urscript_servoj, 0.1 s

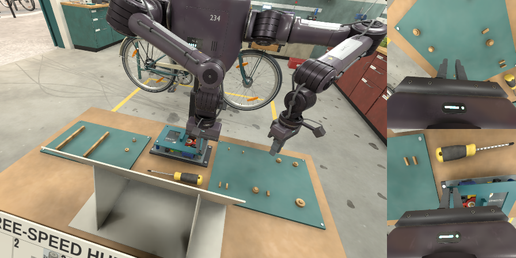R joints 97 -5 -113 85 -67 9 1, 418 85 75, 0 0 -100, -1 -100 0, 8. L joints 115 80 -129 123 -75 -5 1, 356 348 96, 0 0 -100, 77 -64 0, 19. Torso joints 805. Base. Camera 908 144 548, -78 -15 -61, -25 97 8
servoj([1.6965, -0.0923, -1.9779, 1.4791, -1.1641, 0.1596, 0.0151]) # right
rq_move(236) # right
servoj([1.9988, 1.4009, -2.2475, 2.1419, -1.3151, -0.0806, 0.0102]) # left
rq_move(211) # left
set_torso([0.805])
set_base([0.000, 0.000, 0.0000])

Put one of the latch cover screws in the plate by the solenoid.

servoj([1.6926, -0.0924, -1.9821, 1.4753, -1.1621, 0.1581, 0.0115]) # right
rq_move(240) # right
set_base([0.000, 0.000, -0.0001])
